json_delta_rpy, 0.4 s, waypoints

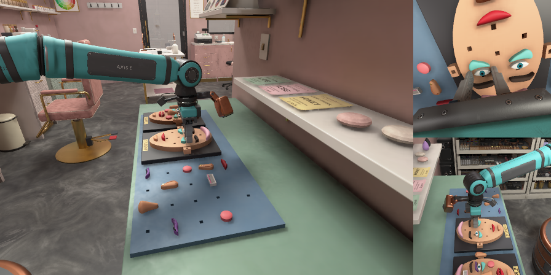R 795 372 61, 0 -1 -100, -15 99 -1, 37. Camera 802 -376 418, 7 90 -43, 100 -8 -1

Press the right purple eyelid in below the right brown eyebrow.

{"arm": {"position": {"x": -31.7, "y": -38.6, "z": 27.8}, "rotation": {"roll": 0.3, "pitch": 0.1, "yaw": 0.2}, "grip": 0.51}}
